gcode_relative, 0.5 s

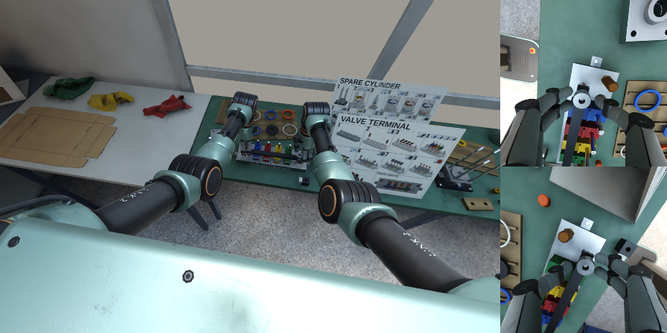R 614 -112 92, 0 0 -100, -89 -46 0, 32, tips 0 -25 145, 12 24 147, -12 23 146. L 615 111 93, 0 0 -100, 99 15 0, 32, tips 0 25 145, 12 -24 147, -12 -24 147. Base. Camera 122 11 788, 50 8 -86, 17 -99 0

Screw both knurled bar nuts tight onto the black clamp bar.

T1 G91 G1 X-2.1 Y1.4 Z0.0 A0.0 B0.1 C53.8 S31.8
T2 G91 G1 X-1.5 Y2.4 Z0.0 A0.3 B0.0 C53.9 S31.8
